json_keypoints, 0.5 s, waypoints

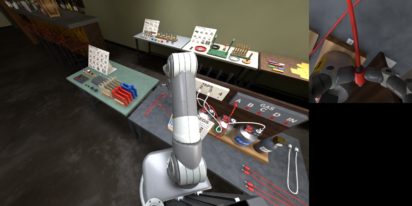R 651 -165 962, -8 -22 -97, 96 -29 -1, 12, tips 0 -20 157, 30 96 176, 0 15 160, -30 94 176. Base. Camera 15 143 1668, 62 -12 -77, -19 -98 0
{"arm": {"points": [660.3, -138.7, 1078.4, 635.4, -160.5, 961.9, 665.7, -169.8, 961.5], "thumb": [0.0, -20.0, 157.0], "index": [30.3, 95.8, 175.5], "middle": [0.0, 15.0, 159.7], "ring": [-30.3, 94.2, 176.1]}, "base": [0.0, 0.0, 0.000]}

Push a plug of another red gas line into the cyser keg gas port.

{"arm": {"points": [645.6, -155.3, 1202.4, 621.5, -136.8, 1085.9, 638.0, -147.5, 1082.5], "thumb": [0.0, -5.7, 149.9], "index": [30.3, 94.5, 176.1], "middle": [0.0, -8.2, 145.6], "ring": [-30.3, 94.3, 176.0]}}
